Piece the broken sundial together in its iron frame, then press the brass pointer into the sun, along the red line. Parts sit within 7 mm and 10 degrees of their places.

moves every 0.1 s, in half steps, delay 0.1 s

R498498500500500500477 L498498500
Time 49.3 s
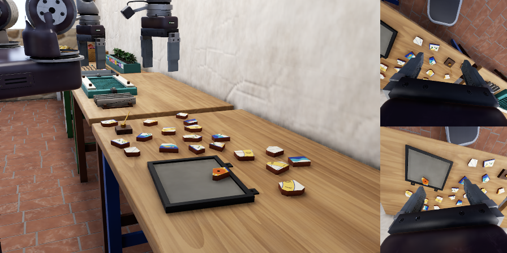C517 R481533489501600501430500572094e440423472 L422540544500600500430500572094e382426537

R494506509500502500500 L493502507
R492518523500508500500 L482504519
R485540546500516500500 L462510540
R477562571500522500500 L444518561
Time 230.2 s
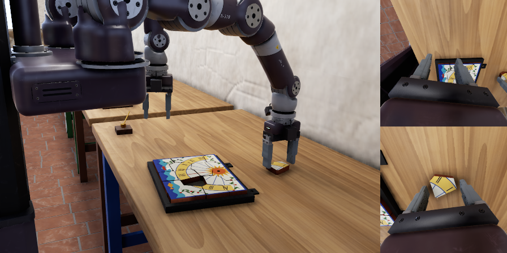C517 R567604497500600501591499541076e527500463 L476575518500600500600500504056e463449513

hold
hold
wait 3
R498498498 L499500496
R499498496
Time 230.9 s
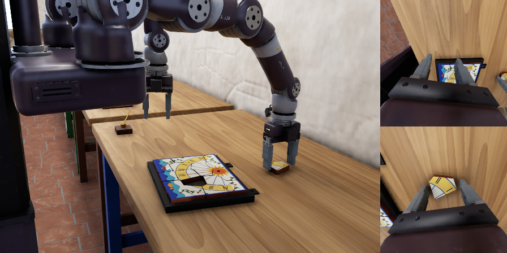C517 R567604497501600501591499541076e527500463 L476575518500600500600500504056e463449512

hold
hold
hold
R498498500500500500470
hold
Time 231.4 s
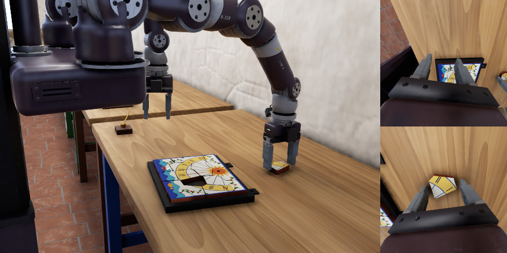C517 R567604496501600501591499541068e527500463 L476575518500600500600500504056e464450512

hold
hold
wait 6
R498482498 L490502510500486500484
R496464497500498500500 L481508527500466500500
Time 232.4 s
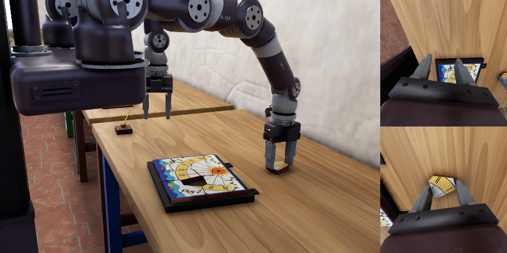C517 R568602496501600501591499541059e527499463 L475576519499600500599501511041e463450513

R487456494500486500500 L468516551500440500500e476518542
R474464487498470500500 L457522569500418498500
R453476477498446500500 L450526582502402498500
R439486469500424500500 L448528586502398500500
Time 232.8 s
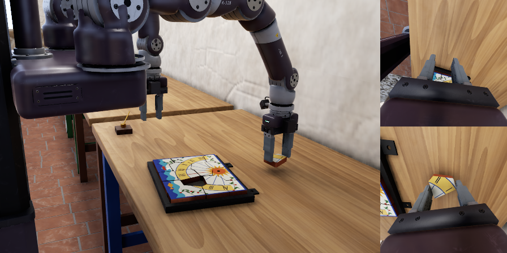C517 R563596494502600501580498560059e527487464 L468580532500600499582500558040e457454524

R428490460500410502500 L445532588502396500500
R426484458498404502500 L446532586502396500500
R424486458498404502500 L446530584502396500500
R424492458498404502500 L444530585502396500500
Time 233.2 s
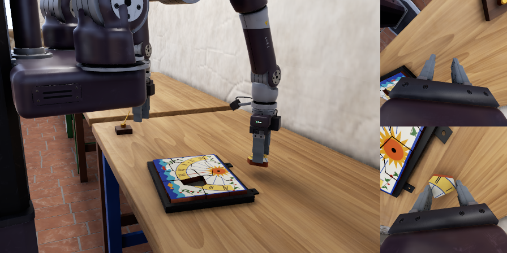C517 R546594485501600501517499599059e523475464 L456587553501600499511501599040e450460541

R424498458498404502500e491484503 L444528585502396502500e444538539
R424498460500404502500e486478508 L446520586502396502500
R422498457500404502500 L444494585504396503500
R426498458500406500500 L450474586504398501500
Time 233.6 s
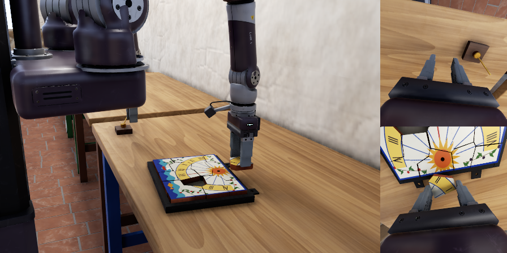C517 R532594478501600501458499591059e520470465 L446590569501600499449501586040e438466550

R430500459500408500500 L453480579502408502500
R432498461500410500500 L459494568502422502500
R430498461498410500500 L470520552502442502500
R428498458498408500500 L480542533502462500500
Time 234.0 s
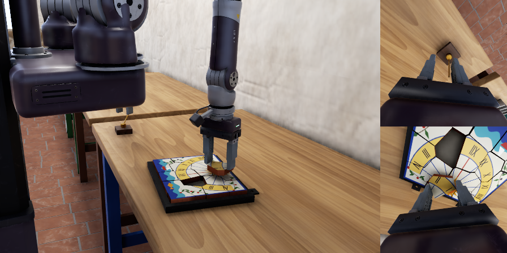C517 R516594469502600501407501538059e515468467 L437590584500600500409500542040e432468555

R432498461498412502500 L489550514502480500500
R439498465500420502500 L497546504502492500500
R456498474500442500500 L500534498
R471498482500462500500 L500526498
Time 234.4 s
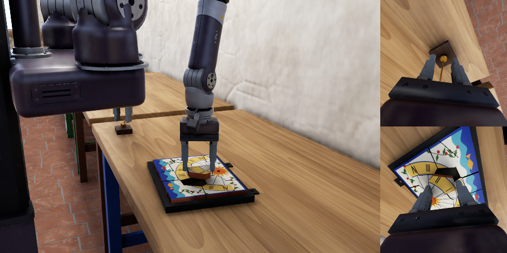C517 R505594464501600501400501491059e511469470 L436599586500600500407500536040e431477559

R486502489500480500500 L500518498
R495508495 L500512498
R498508498 L500506498
R500506498 L498502498
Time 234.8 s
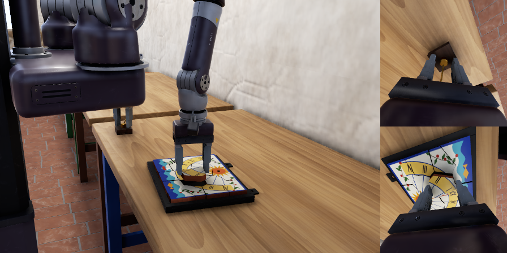C517 R503596463501600501402501482059e510470471 L436602586500600500407500536040e431480560

hold
hold
R498500498
L500498498
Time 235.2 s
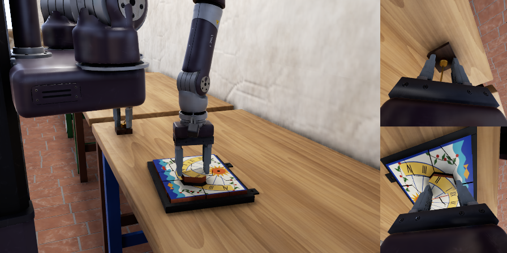C517 R503596463501600501402501482059e510471471 L436603586500600500407500536040e431480560

hold
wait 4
R501498496 L499496496
hold
hold
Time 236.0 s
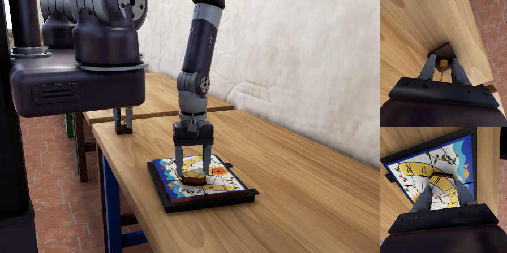C517 R504597462501600501402501482059e510471471 L436602586500600500407500536040e431480560

hold
R498500498
R499504496 L500498498
R501506496
R501508496
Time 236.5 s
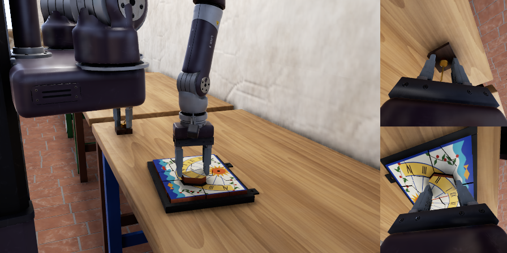C517 R504597462501600500402501482059e511472471 L436602586500600500407500536040e431480560

R500510498
R498510498 L498496498
R498510498
R498510498
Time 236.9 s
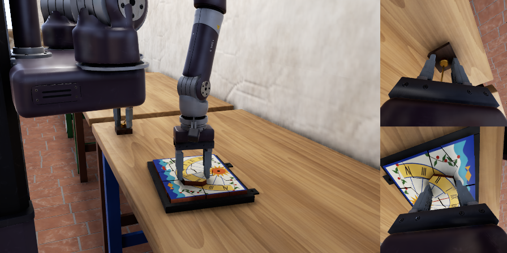C517 R504600462501600500402501482059e511475472 L436602586500600500407500536040e431480560

R500508498
R498504498 L500496498
R499502496
hold
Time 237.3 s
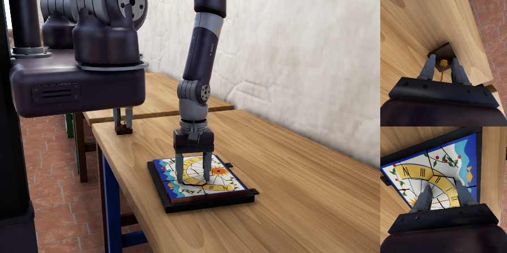C517 R504601462501600501402501482059e511476472 L436602586500600500407500536040e431480560

hold
R500498498500500500510 L498498498500500500460
R500498498500500500503
hold
